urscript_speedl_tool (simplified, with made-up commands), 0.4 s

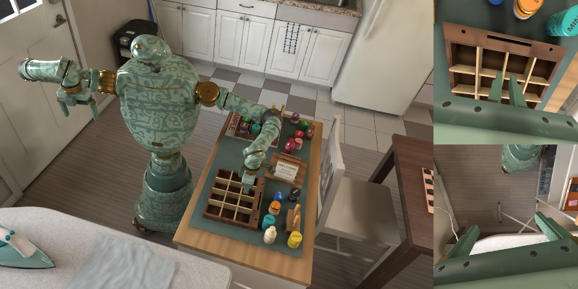R -497 812 956, 0 100 0, 99 0 -11, 110. L 197 1043 793, -1 100 -4, -29 -4 -96, 14. Base. Camera 1149, 5 70 71, 100 -6 0

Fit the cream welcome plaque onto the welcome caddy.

right: speedl(in_tool([0.000, 0.000, 0.000, 0.00, 0.00, 0.00]), a=5)
right: rq_move(0)
left: speedl(in_tool([0.148, -0.183, -0.078, -0.07, -0.02, 0.09]), a=5)
left: rq_move(222)
set_base([0.000, 0.000, 0.000])
